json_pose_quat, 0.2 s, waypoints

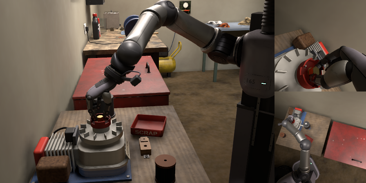R 620 -271 161, 0 0 -100, 83 -56 0, 5, tips 11 27 105, 15 51 105, 6 38 58, -8 35 51. Base. Camera 1072 286 502, -70 -63 -35, -66 75 -3
{"arm": {"position": [0.620, -0.271, 0.161], "rotation": [0.001, 0.884, 0.467, -0.002], "gripper": 0.005, "thumb": [0.011, 0.027, 0.105], "index": [0.015, 0.051, 0.105], "middle": [0.006, 0.038, 0.058], "ring": [-0.008, 0.035, 0.051]}, "base": [0.000, 0.000, 0.000]}

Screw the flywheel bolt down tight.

{"arm": {"position": [0.619, -0.271, 0.161], "gripper": 0.000, "thumb": [0.014, 0.027, 0.105], "index": [0.014, 0.052, 0.105], "middle": [0.006, 0.038, 0.057]}}
